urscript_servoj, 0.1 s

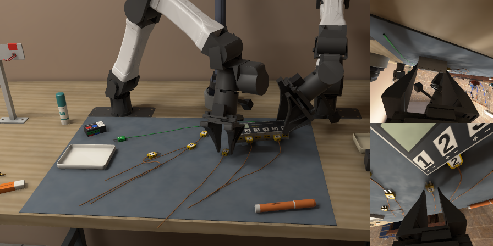R joints 58 29 92 53 113 73, 298 30 17, 40 -11 -91, 28 96 0, 30. L joints 8 -45 162 40 42 -59, 187 178 25, 15 -78 -61, 98 20 -1, 60. Camera 1244 88 585, -88 -14 -46, -13 99 -6
servoj([1.0168, 0.4998, 1.5982, 0.9214, 1.9804, 1.2792]) # right
rq_move(154) # right
servoj([0.1437, -0.7831, 2.8272, 0.6922, 0.7244, -1.0367]) # left
rq_move(52) # left

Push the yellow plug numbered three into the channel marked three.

servoj([1.0168, 0.5002, 1.6018, 0.9159, 1.9804, 1.2792]) # right
rq_move(86) # left
